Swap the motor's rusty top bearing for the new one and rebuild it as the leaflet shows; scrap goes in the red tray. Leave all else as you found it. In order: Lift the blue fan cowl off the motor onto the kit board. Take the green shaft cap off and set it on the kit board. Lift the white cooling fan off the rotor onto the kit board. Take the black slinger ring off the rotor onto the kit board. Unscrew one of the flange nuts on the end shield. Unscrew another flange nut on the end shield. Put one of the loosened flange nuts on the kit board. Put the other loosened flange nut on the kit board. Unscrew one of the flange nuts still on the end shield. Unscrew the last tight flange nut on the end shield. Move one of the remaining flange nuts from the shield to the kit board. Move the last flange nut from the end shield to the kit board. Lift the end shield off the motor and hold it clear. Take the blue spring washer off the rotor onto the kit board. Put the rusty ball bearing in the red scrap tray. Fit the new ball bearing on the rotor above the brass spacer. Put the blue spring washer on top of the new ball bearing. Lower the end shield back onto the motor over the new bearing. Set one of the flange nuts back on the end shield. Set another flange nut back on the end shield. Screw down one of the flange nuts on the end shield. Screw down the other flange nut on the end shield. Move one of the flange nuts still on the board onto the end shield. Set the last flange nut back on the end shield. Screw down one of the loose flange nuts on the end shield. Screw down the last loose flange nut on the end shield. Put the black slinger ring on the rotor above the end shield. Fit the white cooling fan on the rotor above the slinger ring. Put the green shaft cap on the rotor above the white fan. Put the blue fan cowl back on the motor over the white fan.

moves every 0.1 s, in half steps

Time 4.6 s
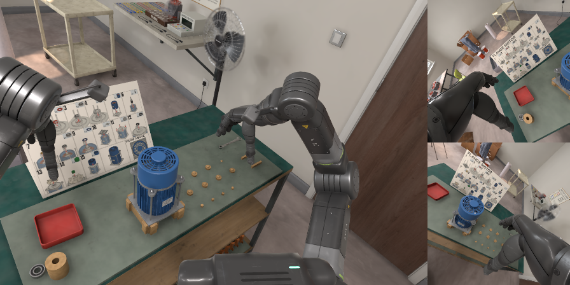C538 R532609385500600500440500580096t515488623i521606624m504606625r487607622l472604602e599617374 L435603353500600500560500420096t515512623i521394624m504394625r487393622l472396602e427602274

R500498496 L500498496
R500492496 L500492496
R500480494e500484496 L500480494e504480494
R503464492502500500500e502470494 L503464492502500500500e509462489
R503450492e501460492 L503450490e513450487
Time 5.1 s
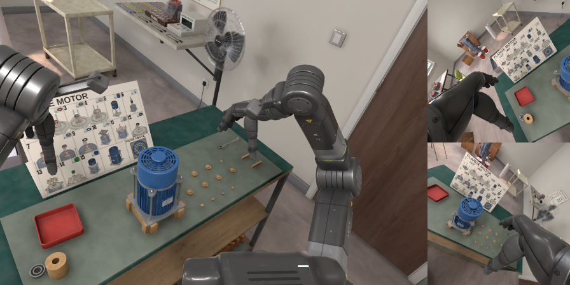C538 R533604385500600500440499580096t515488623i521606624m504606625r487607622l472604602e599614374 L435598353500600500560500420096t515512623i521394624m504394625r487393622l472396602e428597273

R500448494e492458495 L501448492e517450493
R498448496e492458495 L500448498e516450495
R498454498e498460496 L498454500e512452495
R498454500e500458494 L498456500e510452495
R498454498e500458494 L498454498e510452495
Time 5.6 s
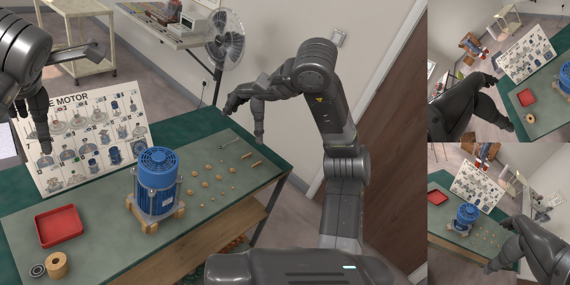C538 R532591385500600500440500580096t515488623i521606624m504606625r487607622l472604602e598602372 L435585353500600500560500420096t515512623i521394624m504394625r487393622l472396602e432584271

R498454496e500460496 L500456496e508454495
R498454496e498460496 L498456496e508454495
R498456498e498460496 L498456498e508454497
R498458498e500462496 L498458498e508456497
R498460498e500462498 L498462498e506458496
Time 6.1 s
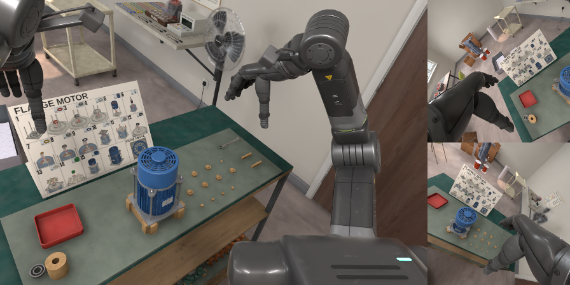C538 R532580385500600500440500580096t515488623i521606624m504606625r487607622l472604602e598592371 L435575353500600500560500420096t515512623i521394624m504394625r487393622l472396602e434572270

R498460498e500462498 L498462498e504460498
R498462498e502464498 L498464498500500500500e502460498
R498470498500500500500e506468498 L498472498e496464496
Le496478496
hold
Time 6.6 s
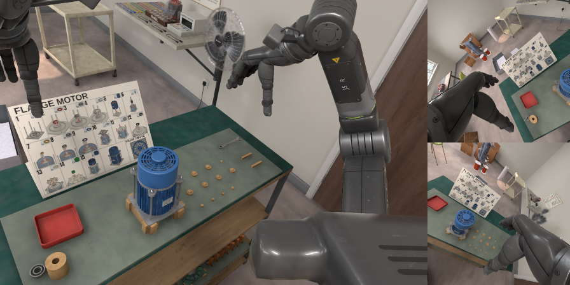C538 R532574386500600500440500580096t515488623i521606624m504606625r487607622l472604602e599583371 L435569353500600500560500420096t515512623i521394624m504394625r487393622l472396602e434563269

hold
hold
hold
hold
B501498500
B503491502
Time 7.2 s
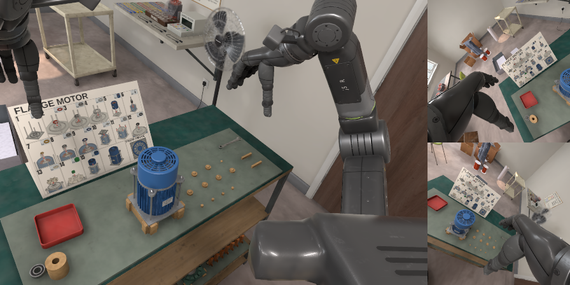C538 R532574385500600500440500580096t515488623i521606624m504606625r487607622l472604602e599584371 L435569353500600500560500420096t515512623i521394624m504394625r487393622l472396602e434564269

B508480504
B513468506
B517459507
B519451508
L504498506 B521446509
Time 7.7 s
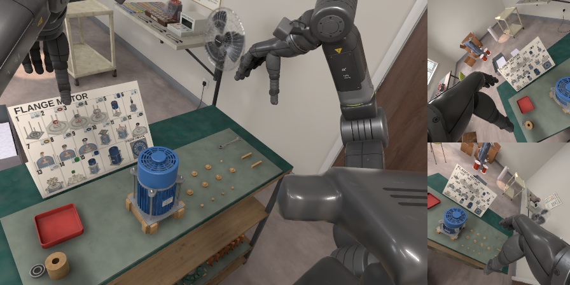C538 R539574401500600500439500579096t515488623i521606624m504606625r487607622l472604602e606584388 L443569367500600500562500421096t515512623i521394624m504394625r487393622l472396602e444563283

B522444510
B522446510
B520450509
B517457508
B514466507
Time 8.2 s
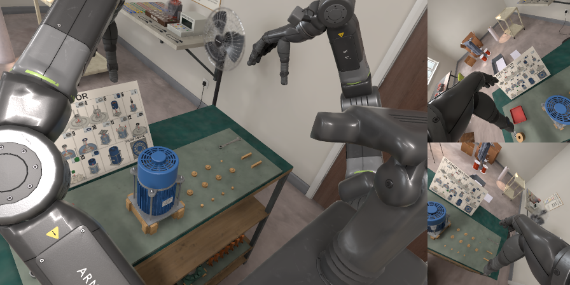C538 R549574427500600500436500577096t515488623i521606624m504606625r487607622l472604602e616583415 L454569390500600500564500423096t515512623i521394624m504394625r487393622l472396602e458564304

B509477504
B504489501
hold
hold
hold
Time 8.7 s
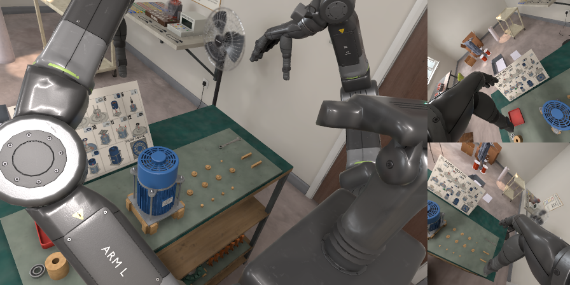C538 R551574432500600500435500576096t515488623i521606624m504606625r487607622l472604602e618583421 L456569394500600500565500424096t515512623i521394624m504394625r487393622l472396602e460564309

hold
hold
hold
hold
hold
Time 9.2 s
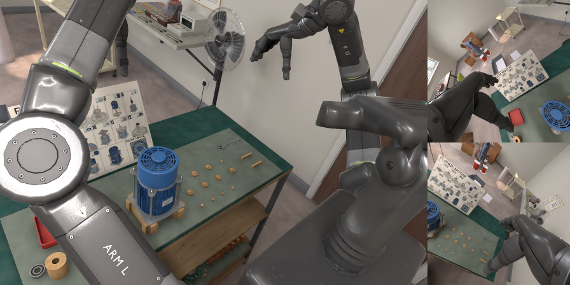C538 R552574433500600500435500576096t515488623i521606624m504606625r487607622l472604602e619584421 L457569394500600500565500424096t515512623i521394624m504394625r487393622l472396602e461563310

hold
hold
hold
Ri501500500r500495501
Rm501500500r500472499l501485506
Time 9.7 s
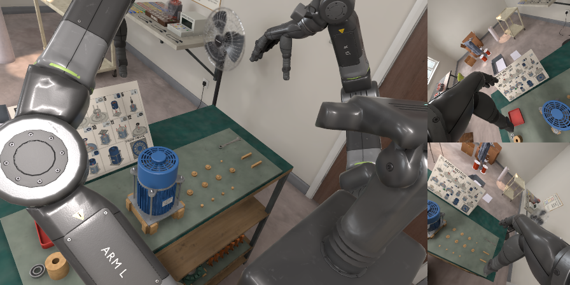C538 R551574432500600500435500576096t515488623i521606624m504606625r487606622l472604602e619584421 L456569394500600500565500424096t515512623i521394624m504394625r487393622l472396602e461563310

Ri502500500m502500500r501440477l505454502
Rr502441452l507437478
Rr505466447l506452454
Rr503492467l504481457
Rr500499492
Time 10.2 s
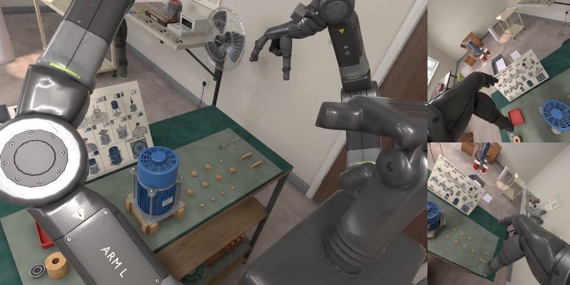C538 R551574432500600500435500576096t515488623i523606624m506606625r490540569l478538567e619584421 L456569394500600500565500424096t515512623i521394624m504394625r487393622l472396602e461563310

Rr500500498l501500496
Rr499500498l501500498
Li499500500m500513500r500505501
Li496500500m500539491r500528499l501515506
Li495500500m501557468r501560478l505546502
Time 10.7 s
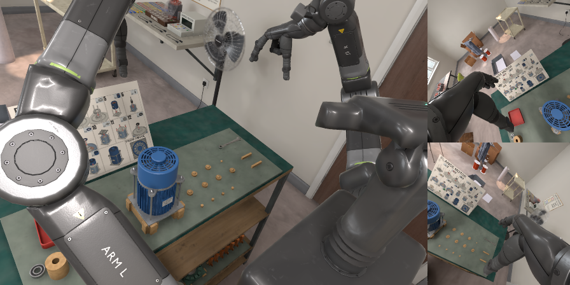C538 R551574432500600500435500576096t515488623i523606624m506606625r490540566l479539560e619584421 L456569394500600500565500424095t515512623i520394624m504410624r487402623l472399604e461563310

Li495500500m502547454r502559452l507563478
Lm502523460r504535447l506548454
Ll504520457
Lm501501492r500500488l500501478
Lr500500497l501500496
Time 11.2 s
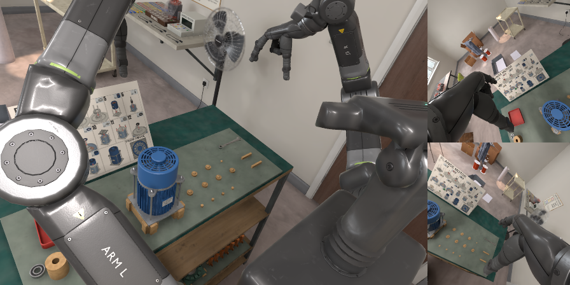C538 R551574432500600500435500576096t515488623i523606624m506606625r490540566l479539560e619584421 L456569394500600500565500424072t515512623i515395624m506456575r490460567l478462562e461563310

Lm500500499l501500498
L502500498l501500498
L506502500504500494500l500500499
L511504507509500489500l500499499
L517506511512502481500e491506493
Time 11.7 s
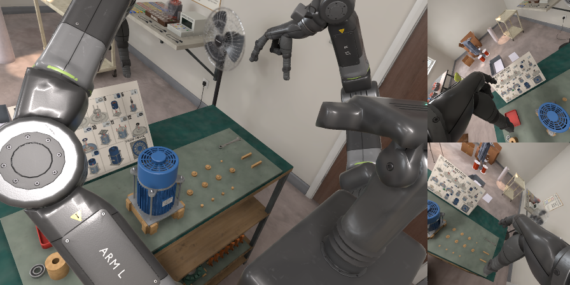C538 R552574432500600500435500576096t515488623i523606624m506606625r490540566l479539560e619584421 L458570396505600504565500424072t515512623i515395624m506456574r490460566l479462560e460564310

L527510516516502473500e489506489
L537508517519500465500e485510487
R500498496 L547508520521500458500e481516486
L555502520524498448500e477518484
L559498519525496438500e475522480
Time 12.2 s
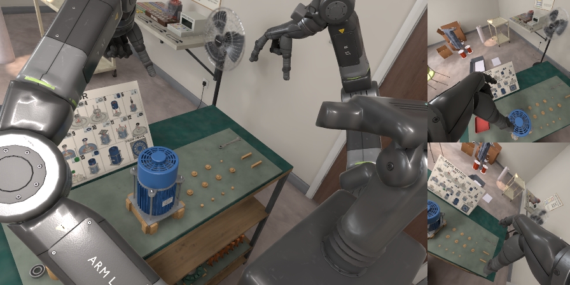C538 R552574432500600500435500576096t515488623i523606624m506606625r490540566l479539560e619584421 L471571402540589521563490423072t515512623i515395624m506456574r490460566l479461560e456567306

L565490513522494427500e474526478
L566480507519492417500e472528476
L564468501515488407500e470528472
L557458494510486398500e470532468
L545448489505486388500e471534466
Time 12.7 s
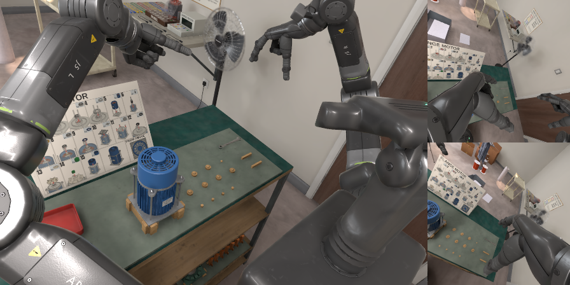C538 R551574432500600500435500576096t515488623i523606624m506606625r490540566l479539560e619584421 L489562405587532537549454425072t515512623i515395624m506456574r490460566l479461560e449574300

L527440484497484379500e469538461
L506434480488484371500e471536462
L481436480480484366500e473538460
L457448483473486361500e475540460
L435462483467488357500e477540460
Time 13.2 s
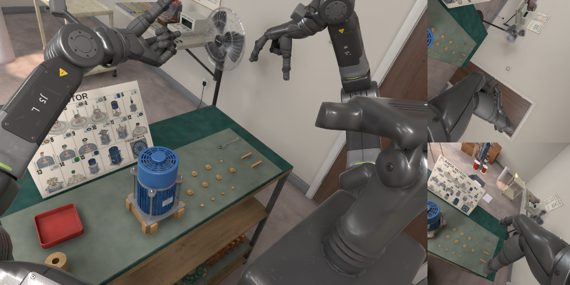C538 R551574432500600500435500576096t515488623i523606624m506606625r490540566l479539560e619584421 L485544402561442554480423439072t515512623i515395624m506456574r490460566l479461560e443582290

L415482485463488355500e478544452
L403508486459490356500e482540454
L397534488457490354500
L397562488457490358500
L405588484457488362500
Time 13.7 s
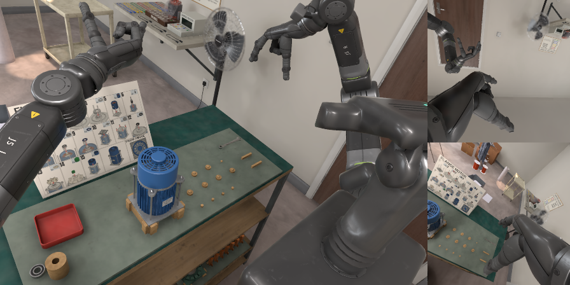C538 R551574432500600500435500576096t515488623i523606624m506606625r490540566l479539560e619584421 L456552400469448580413480454072t515512623i515395624m506456574r490460566l479461560e438592278

L417610479459486364500
L434624473458484370500
L449634464460482376500
L465638457459480382500
L484638451460478391500
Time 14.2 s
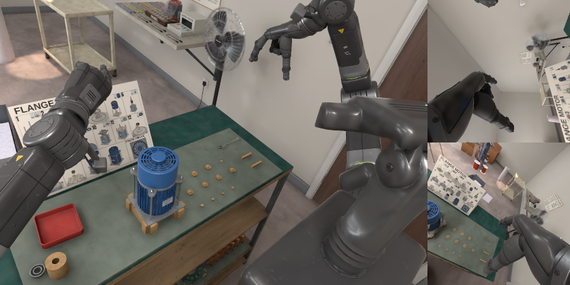C538 R551574432500600500435500576096t515488623i523606624m506606625r490540566l479539560e619584421 L441589392445534576442549435072t515512623i515395624m506456574r490460566l479461560e437600266

L498630446462476401500
L509618442463476413500
L519604443466476423500
L522590446469476433500
L524578448470478443500
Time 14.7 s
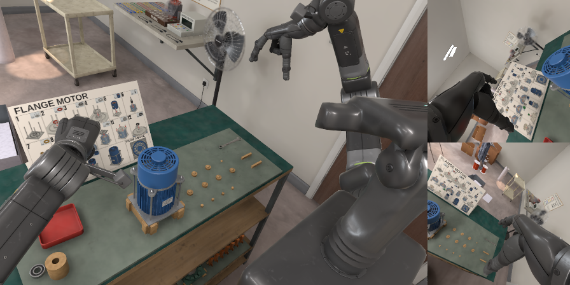C538 R551574432500600500435500576096t515488623i523606624m506606625r490540566l479539560e619584421 L445620377475584548497549413072t515512623i515395624m506456574r490460566l479461560e438605258

L524562454474482454500
L521546462479486464500
L518532471486490475500
L512520481491494485500
L507508491494496494500
